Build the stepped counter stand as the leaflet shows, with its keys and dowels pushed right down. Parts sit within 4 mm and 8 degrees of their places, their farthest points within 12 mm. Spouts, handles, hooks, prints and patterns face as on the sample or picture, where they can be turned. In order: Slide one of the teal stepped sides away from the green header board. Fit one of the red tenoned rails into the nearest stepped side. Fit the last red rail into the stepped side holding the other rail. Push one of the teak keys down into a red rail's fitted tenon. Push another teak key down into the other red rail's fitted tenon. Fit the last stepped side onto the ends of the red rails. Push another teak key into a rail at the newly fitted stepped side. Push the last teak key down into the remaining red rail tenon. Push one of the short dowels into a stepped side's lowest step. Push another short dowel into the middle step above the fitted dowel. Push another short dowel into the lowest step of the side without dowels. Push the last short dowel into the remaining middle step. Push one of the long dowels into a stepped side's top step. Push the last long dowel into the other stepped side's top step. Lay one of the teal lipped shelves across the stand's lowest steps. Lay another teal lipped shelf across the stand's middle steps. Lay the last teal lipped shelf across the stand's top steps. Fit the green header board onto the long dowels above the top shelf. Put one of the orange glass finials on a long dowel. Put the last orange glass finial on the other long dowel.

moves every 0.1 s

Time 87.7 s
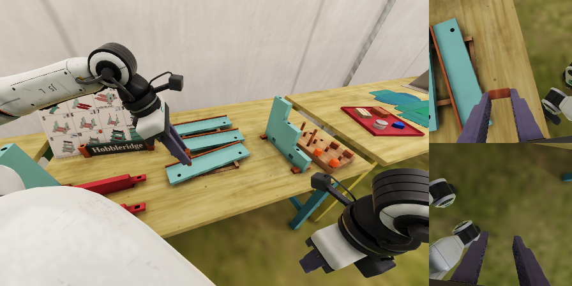C541 R556612269501600499596500528041e617535222 L480585326534594508521501402031e391540312 E534541

B438496562
B442496557
B447497552
B454498545
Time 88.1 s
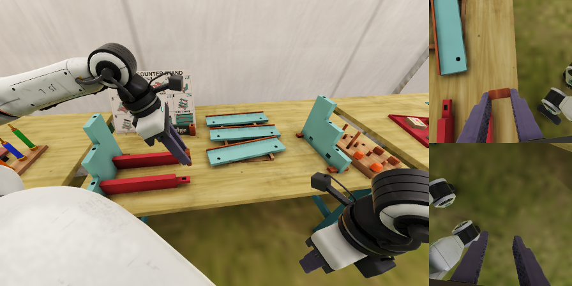C541 R556612269501600500596500528041e616535223 L480585327534594508521501402031e389540310 E534541

B462499538
B470499530
L502500501 B478500522
R501500500 B487500513
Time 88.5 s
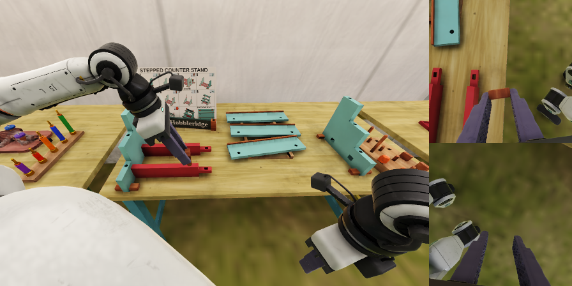C541 R556612269501600500596499528041e615535223 L480585327534594508521501402031e387540308 E534541

R501500500 B497500506
B507500509
B517501522
L500501501 B527501538
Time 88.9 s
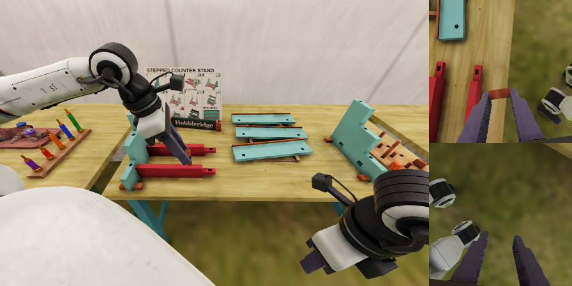C541 R556612269500600500596500528041e614535220 L480585327533594508521501402031e387540307 E534541

B536502551
B543502561
R500501501 B548503567
L499501500 B550503571
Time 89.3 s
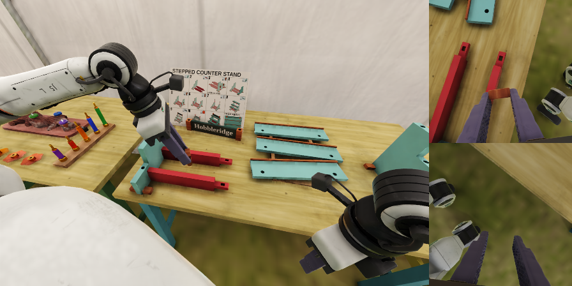C541 R556612269500600500596500528041e613535217 L480585327533594508521501402031e387540307 E534541

R499500501 B551503571
L499500500 B549503569
B544503563
B538503554
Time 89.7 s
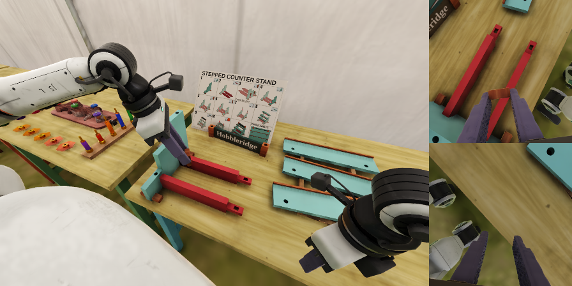C541 R556612269500600499596500528041e613534218 L480585326533594507521500402031e386540306 E534541

B530502542
R500500499 B521501529
L501499499 B510500515
R501499498 L501499499
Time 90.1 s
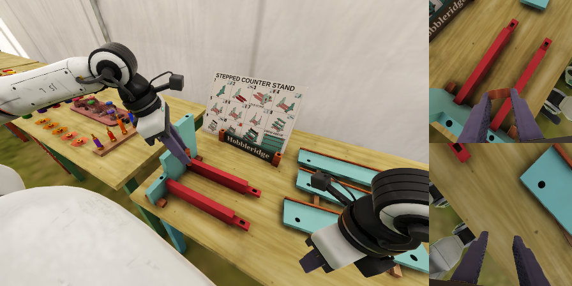C541 R556612268500600499596500528041e614534222 L480585326533594507521500402031e386540306 E534541

hold
hold
hold
hold
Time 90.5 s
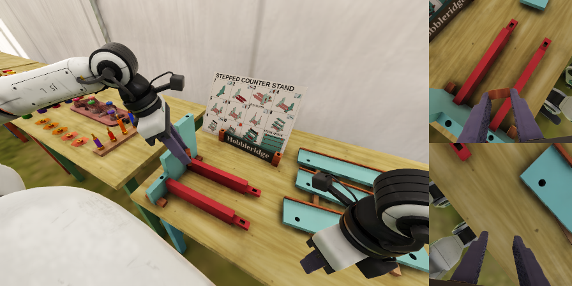C541 R556612268500600500596500528041e614535222 L480585327533594508521501402031e386539307 E534541

hold
E497501
E478507
E448517
E416528
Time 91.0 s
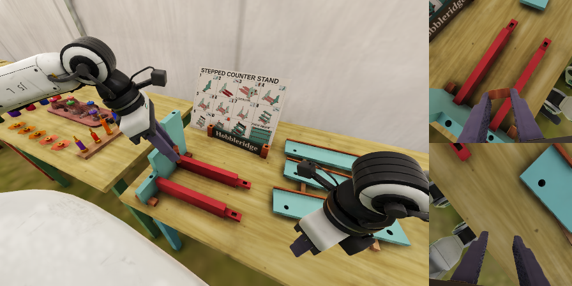C544 R551611276500600500592500540041e614534237 L468584324532594512533501406031e377539292 E527544

E396535
E395535
E415528
E447517
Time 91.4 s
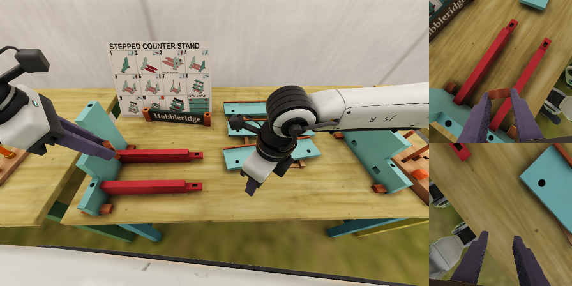C552 R526608294501600500567500574041e600530285 L431581304525594524569501427031e361535238 E503552

hold
hold
hold
hold
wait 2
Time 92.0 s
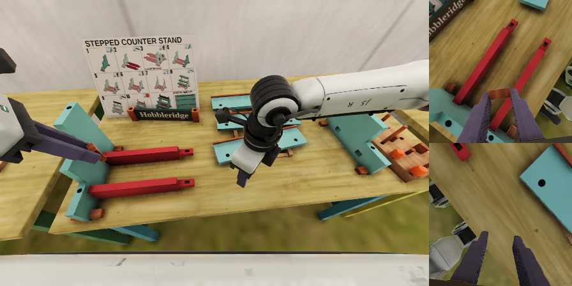C553 R523607296501600500563500578041e597530291 L427581300523594525573501431031e361535230 E500553

L490503493500504500500
L479507485500509500500
L468510478500513500500
L460513474500516500500
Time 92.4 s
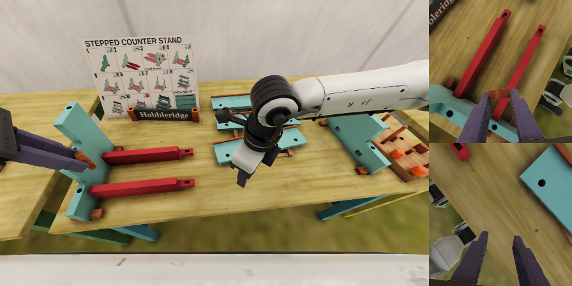C553 R523607296501600500563500578041e597530291 L419583295526594523564501423031e361542220 E500553

L457515474499518500500e509528463
L458516476499519501500e509521472
L461521485500519501500e506509481
L465528494500519502500e502501493
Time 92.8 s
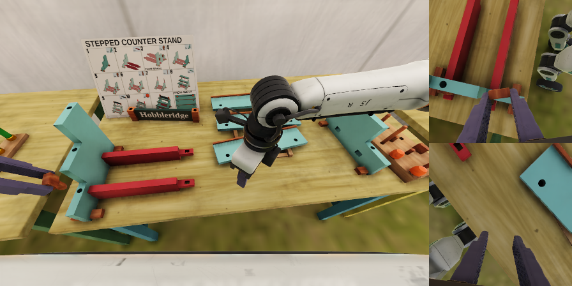C553 R523607296501600500563500578041e597530291 L400591285532594515540500409031e365551206 E500553

L472534505500519502500e498497507
L479537514500518501500
L488533516500515501500
L496525514500511501500
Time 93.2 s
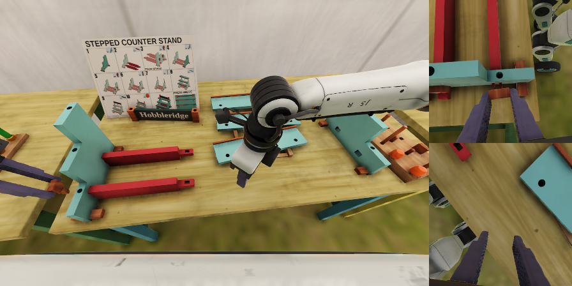C553 R523608296501600500563500578041e597530291 L391606289534594505515500401031e363548211 E500553

L500512509
L500503504501501501500
hold
hold
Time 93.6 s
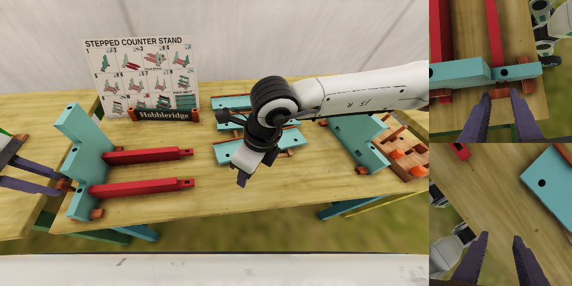C553 R523608296501600500563500578041e597530291 L391609292533594504510500401031e362546214 E500553

L508503500
L514506500
L511509500500501500500
L505511500
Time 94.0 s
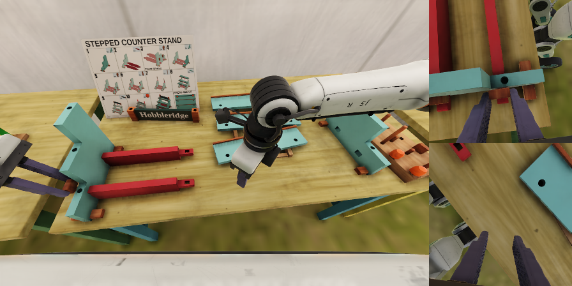C553 R523608296501600500563500578041e596530291 L395612292533594504510500400031e362545215 E500553

L501513500
L500514500
L499514500
L499516501
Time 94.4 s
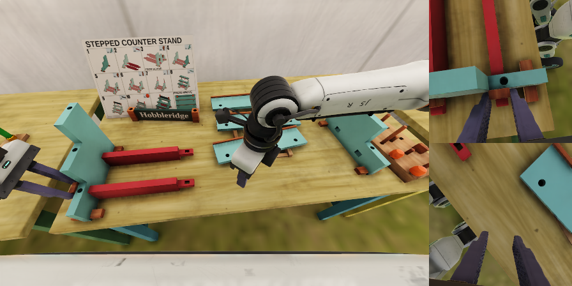C552 R523608296501600500563500578041e596530291 L395617292534594504509500400031e362545216 E500553

L499517500
L498516499
L498512499
hold
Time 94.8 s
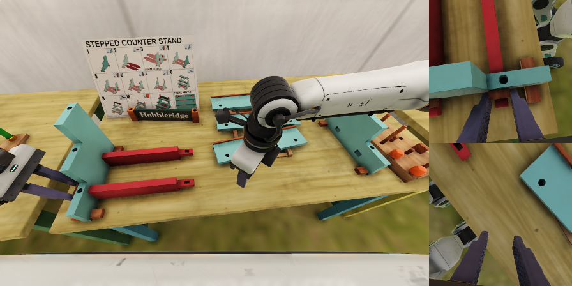C552 R522608296500600500563500578041e596530291 L395620292534594504509500400031e361544217 E500553

hold
L499504500
L499500501500499501513
L499499501
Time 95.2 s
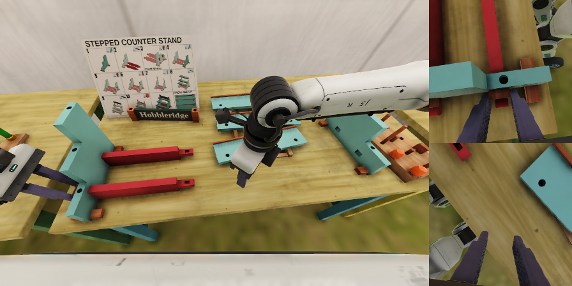C553 R523608296501600500563500578041e597530291 L395620292534594503510500400031e362544216 E500553

hold
hold
hold
L500499500
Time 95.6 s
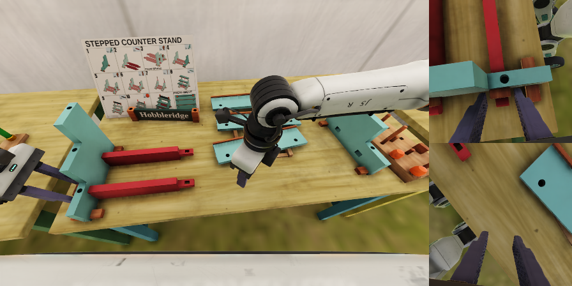C553 R523608296501600500563500578041e597530291 L395620292534594504510500401044e362544216 E500553

hold
hold
hold
R510496502501502501517 L498493500
R522490505503504503500 L495486499
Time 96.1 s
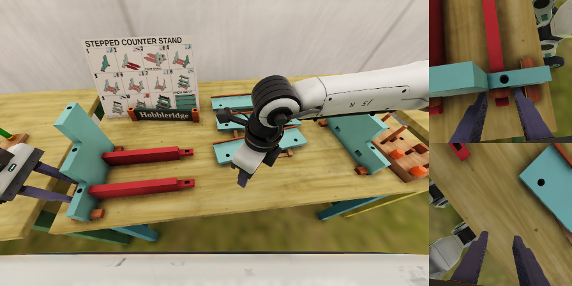C553 R524607296500600500564500577041e599530289 L395619292533594504510500401044e362544215 E500553

R533484508504506505500 L495483499
R541481510504508505500 L495484499
R545480512505508505500 L497491500
R546479512505508505500 L499497500
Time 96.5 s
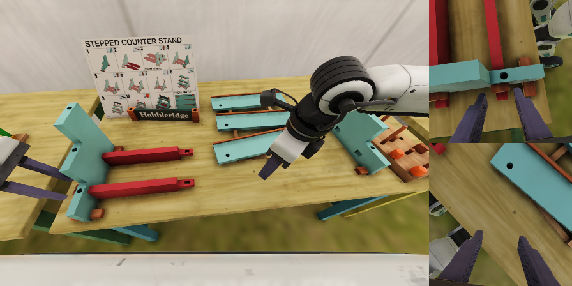C553 R541599300493599508572500570058e618529273 L393613292534594504510501401044e362545214 E500553

R546478511505508505500
R546479511505508504500
R546479510505508503500
R547479510505508503500
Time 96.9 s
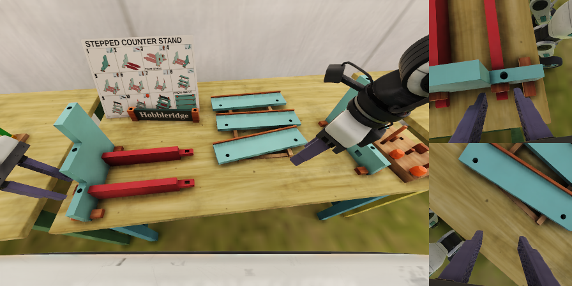C553 R561589304487598517580500561058e632531250 L393612292534594504510501401044e362545214 E500553

R547479510506508504500
R547480510506508504500
R548481510506508503500
R548482510506508503500
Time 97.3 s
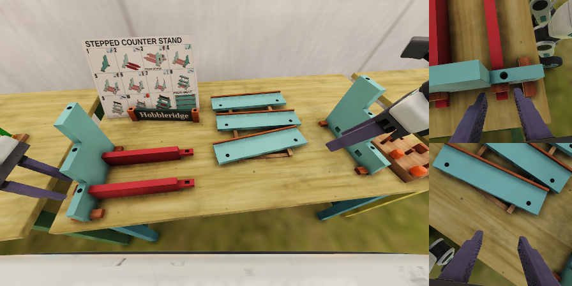C553 R582580309484595528586500551058e636534230 L393612292534594504510501401044e362545214 E500553

R549483511507509503500
R550484512508510503500
R550487513508510503500e500509476
R550489514508509503500e499510482 Le500498500
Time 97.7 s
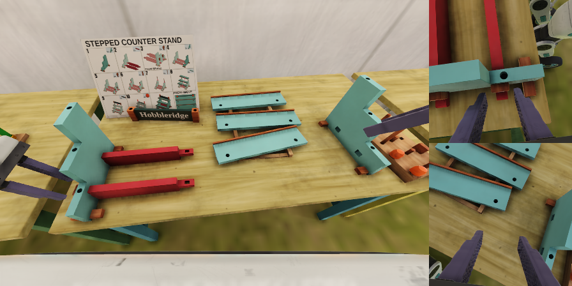C553 R604573313483590541592500538058e637537218 L393612292533594504510501401044e362545214 E500553

R551490514508510503500 L500500500
R552492515509511502500
R552496514509511502500
R549496513509510502500
